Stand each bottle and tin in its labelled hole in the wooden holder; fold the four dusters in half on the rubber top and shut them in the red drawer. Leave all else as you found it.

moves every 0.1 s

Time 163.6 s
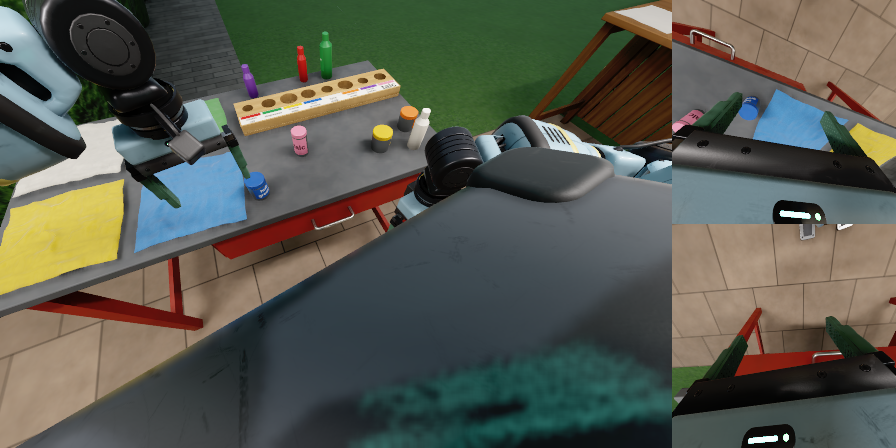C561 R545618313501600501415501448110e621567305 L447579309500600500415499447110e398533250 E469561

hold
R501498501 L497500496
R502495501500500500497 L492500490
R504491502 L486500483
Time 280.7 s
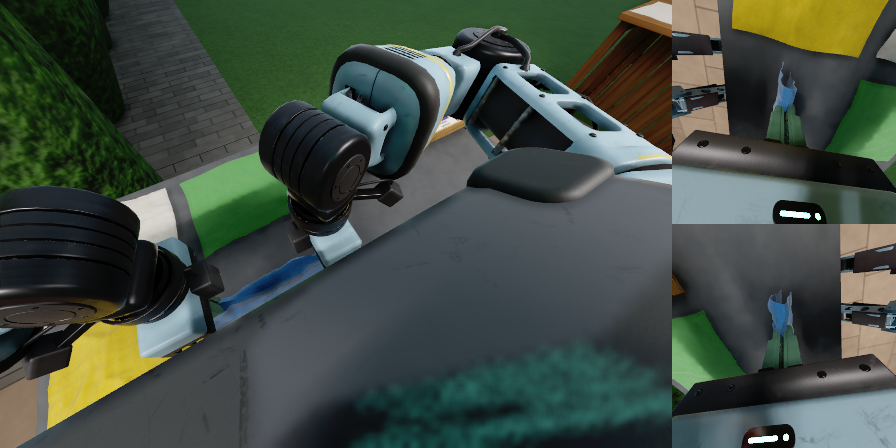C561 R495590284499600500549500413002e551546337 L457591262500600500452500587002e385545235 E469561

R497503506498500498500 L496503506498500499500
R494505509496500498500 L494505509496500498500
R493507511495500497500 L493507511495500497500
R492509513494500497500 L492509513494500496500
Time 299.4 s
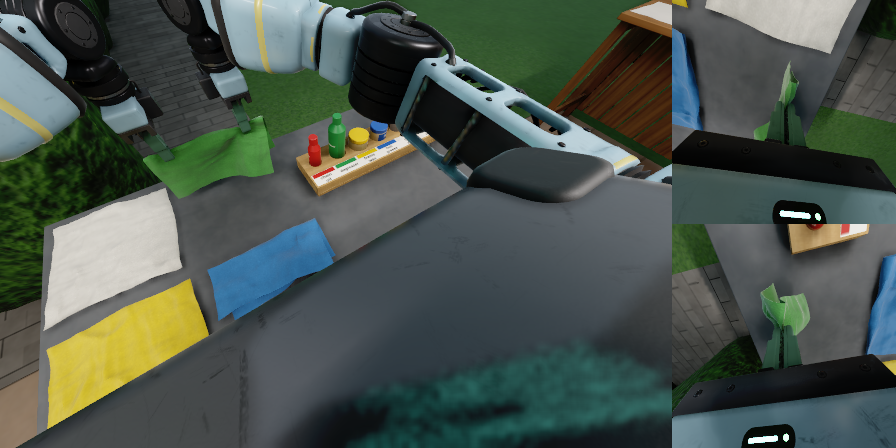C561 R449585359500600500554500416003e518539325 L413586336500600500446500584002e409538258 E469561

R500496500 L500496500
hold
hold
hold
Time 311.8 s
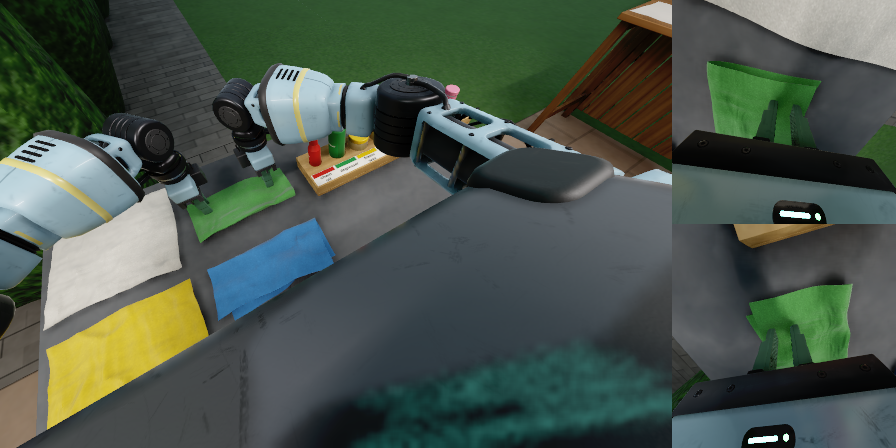C561 R453621350500600500553500415019e527557329 L417622327500600501446500584019e402556252 E469561

R494501503 L496502500499497500500
R495501503500498500500 L497502500
L498501500500499501500
R498502501 L498501500
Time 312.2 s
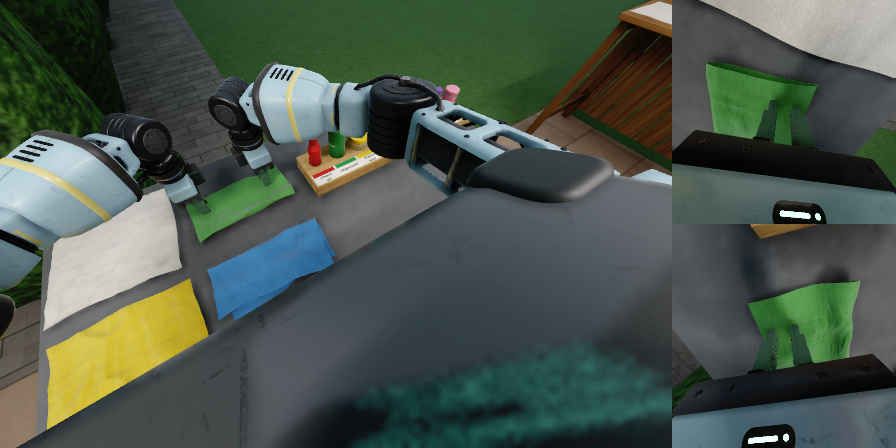C561 R452621350500600500555500417019e525557327 L417622327500600500444500583019e402556252 E469561

hold
R499501501
hold
hold
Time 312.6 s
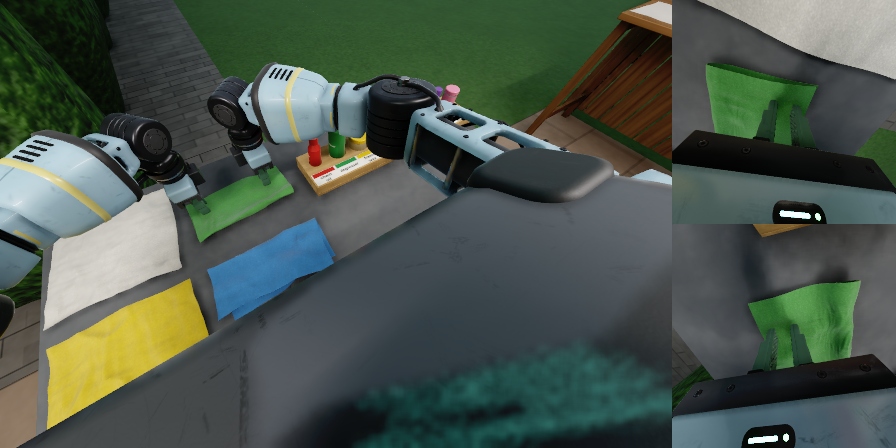C561 R451621351500600500555500417019e524557327 L416622327500600500444500583019e402556252 E469561

R500495500 L500495500
R500487499 L500487500
R502477497 L501478498
R505474492 L504475493
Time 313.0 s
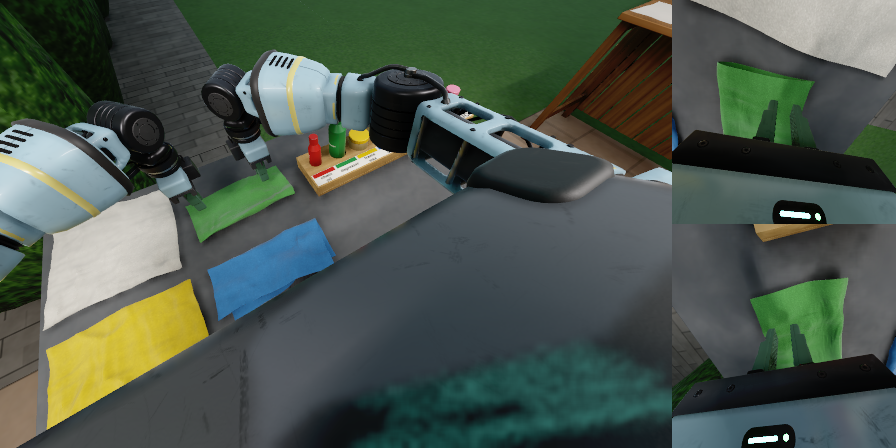C561 R452614349500600500555500417019e526555328 L417615326500600500444500583019e401554251 E469561

R512481481500501500500 L511480482500501500500
R519491471500502499500 L517489472500502500500
R522497467500502499500e526500509 L519496468500502499500e481498482
R522499465500502500500e525500508 L519499467499502499500
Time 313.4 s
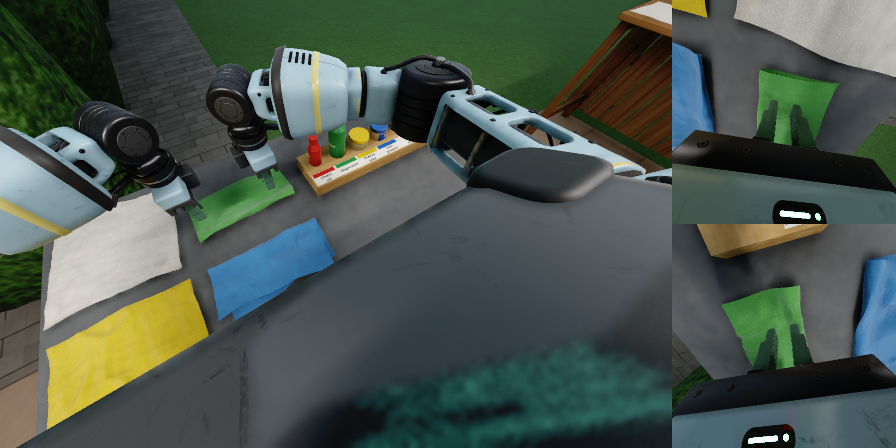C561 R460610337500600501553501415019e536553332 L424610314500600501446499584019e393551244 E469561

R522501465499502500500 L519500467499503500500
R522501465499502500500 L520501467500503500500
R521500465499503499500 L520501467500502500500
R521501465499503499500 L520500466499502499500
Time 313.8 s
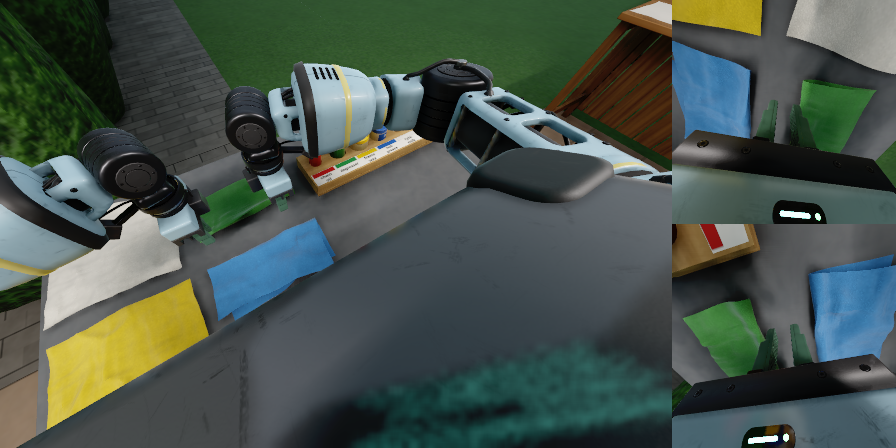C561 R469610322500600500550500413019e545555335 L433611300500600501450499586019e388552237 E469561

R522501466 L520500467499502499500
R522501465500502500500e512501502 L520500467500503500500e494499491
R522501466 L519500467
R522500465499502499500 L520500467499502500500
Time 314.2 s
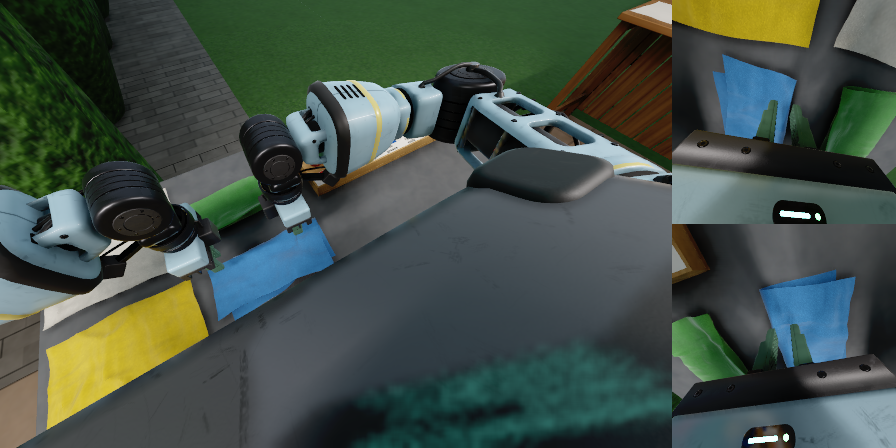C561 R478610309499600501548501412019e550556335 L441610287500600501452499588019e385553233 E469561

R522502465499503499500 L520503467499503499500
R520506468 L518507470
R514514479 L512514479499501500500
R506520490500501500500 L506520490
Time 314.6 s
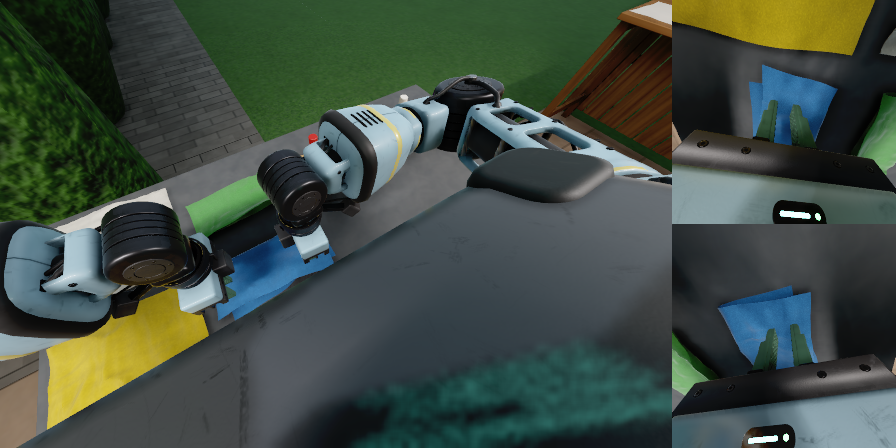C561 R486614296500600501545501411019e552560335 L448615274500600500455500589019e384556231 E469561

R502519496 L502519497
R501515498 L500514500
R500508500 L500507500
hold
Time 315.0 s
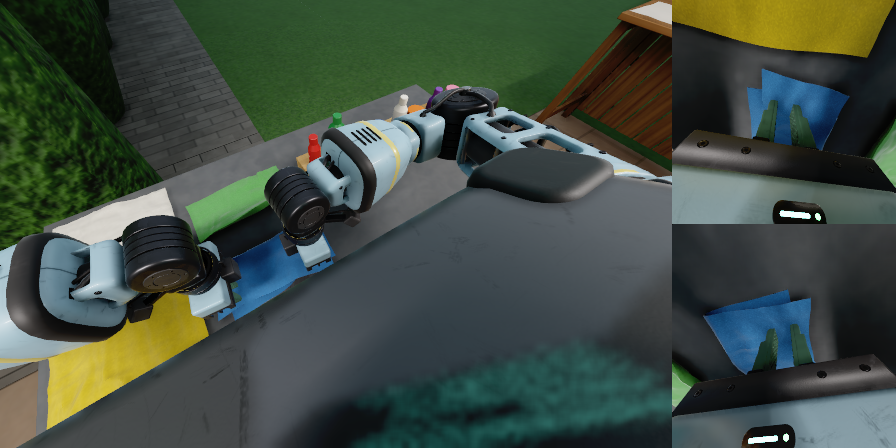C561 R486620295500600501544501410019e553564334 L449620273500600499455501589019e385560230 E469561

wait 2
L500501501
hold
R500501500 L500501500
L500501500
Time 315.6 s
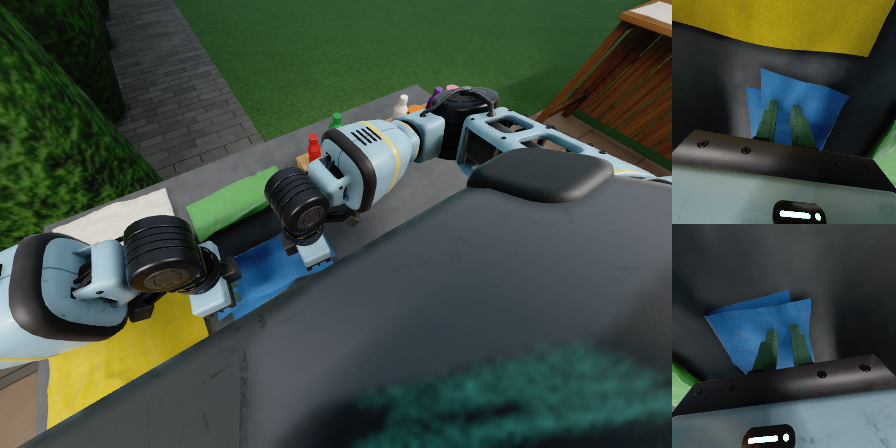C561 R486620295500600501545501410019e553564334 L449620274500600500455501589019e385560230 E469561

R500501500
R500501500 L500501500
R500502500
L500502500
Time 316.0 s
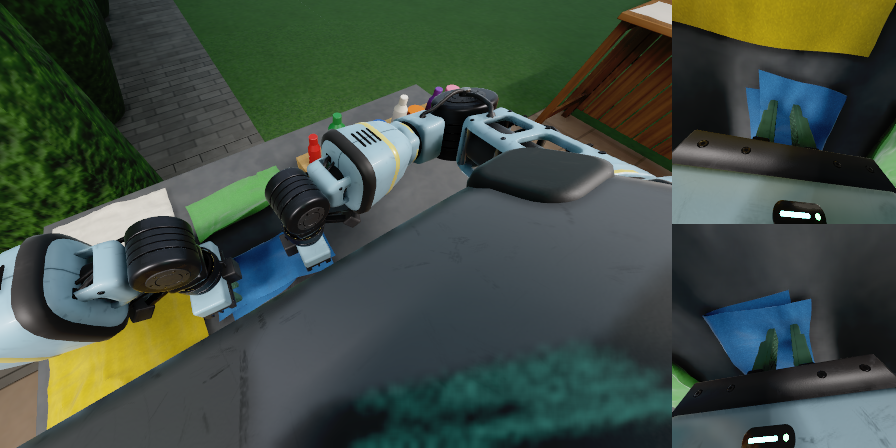C561 R486620295500600501545501410019e553564333 L449620274500600500455500589019e385560230 E469561

R500501501
R500501502500499500500 L501501500500499500500
R500501503500498500500 L502501500500498500500
R500501504500497500500 L503501500500497500500
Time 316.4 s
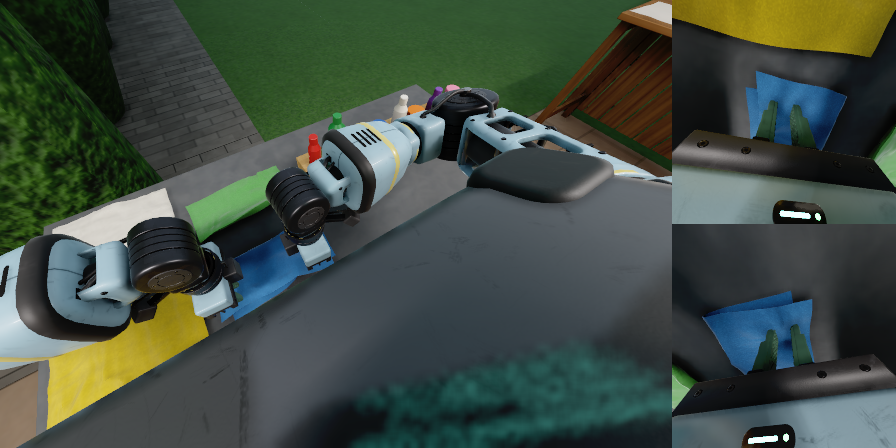C561 R486621295500600501546501411019e554564334 L449621274500600500454500589019e385561230 E469561

R500501505500496500500 L504501500500497500500
R500501507500496500500 L504501500500496500500
R501501508500496500500 L504501500500496500500
R501501507500496500500 L504501501500496500500
